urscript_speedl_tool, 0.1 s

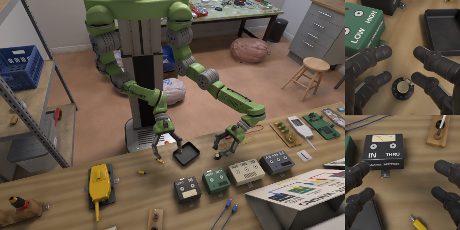R 8 715 435, 23 58 -79, -96 0 -28, 75, tips 18 -46 147, 18 46 147, -18 45 147, -18 -45 147. L 252 772 495, -67 58 -47, -57 0 82, 24, tips 18 20 146, 18 -20 147, -18 -22 148, -18 20 147. Base. Camera 846, 2 73 68, 100 -3 0

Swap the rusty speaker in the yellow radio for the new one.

speedl(in_tool([0.000, 0.001, -0.004, 0.00, 0.00, 0.00]), a=5) # right
rq_move(102) # right
set_thumb([0.000, 0.000, 0.000]) # right
set_index([0.000, 0.000, 0.000]) # right
set_middle([0.000, 0.000, 0.000]) # right
set_ring([0.000, 0.000, 0.000]) # right
speedl(in_tool([0.068, -0.033, 0.005, 0.55, -0.03, -0.40]), a=5) # left
rq_move(207) # left
set_thumb([0.000, 0.000, 0.000]) # left
set_index([0.000, 0.000, 0.000]) # left
set_middle([0.000, 0.000, 0.000]) # left
set_ring([0.000, -0.010, 0.002]) # left
set_base([0.000, 0.000, 0.00])
